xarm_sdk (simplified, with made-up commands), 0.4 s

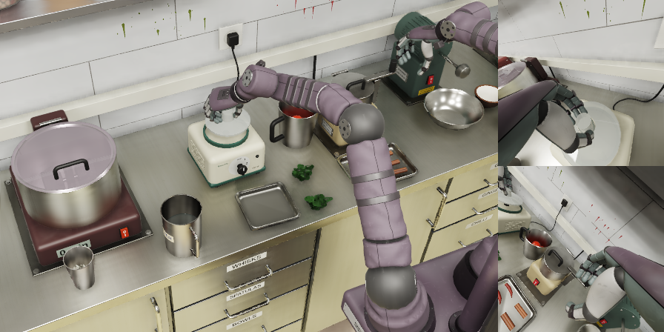R 655 -240 330, 9 3 -100, 94 33 9, 49, tips 15 10 140, 21 74 141, 4 74 141, -12 74 136, -27 77 121. L 786 290 211, 27 -21 -94, -61 -79 0, 29, tips 15 -21 139, 21 -64 141, 4 -65 141, -12 -58 136, -27 -62 120. Camera -547 835 1399, 65 -30 -70, -40 -92 3
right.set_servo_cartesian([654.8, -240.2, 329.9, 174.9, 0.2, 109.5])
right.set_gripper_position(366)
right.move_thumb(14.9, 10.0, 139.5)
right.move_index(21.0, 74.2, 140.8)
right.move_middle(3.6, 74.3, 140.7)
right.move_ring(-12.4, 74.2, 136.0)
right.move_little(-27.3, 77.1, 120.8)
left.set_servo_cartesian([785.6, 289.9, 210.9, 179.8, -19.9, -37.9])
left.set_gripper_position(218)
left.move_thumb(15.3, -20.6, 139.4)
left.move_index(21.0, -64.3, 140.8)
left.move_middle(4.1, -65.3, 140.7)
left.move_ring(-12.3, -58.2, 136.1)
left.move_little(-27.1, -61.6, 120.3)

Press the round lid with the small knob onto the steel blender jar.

right.set_servo_cartesian([654.8, -240.5, 329.9, 174.8, 0.2, 109.5])
right.move_thumb(14.8, 10.3, 139.6)
right.move_index(21.0, 74.8, 140.9)
right.move_little(-27.3, 77.2, 120.8)
left.set_servo_cartesian([798.4, 181.5, 207.2, 179.9, -19.8, -31.0])
left.set_gripper_position(107)
left.move_thumb(16.4, -38.0, 135.1)
left.move_index(20.1, -52.7, 137.3)
left.move_middle(4.6, -57.6, 138.2)
left.move_little(-27.2, -61.6, 120.4)
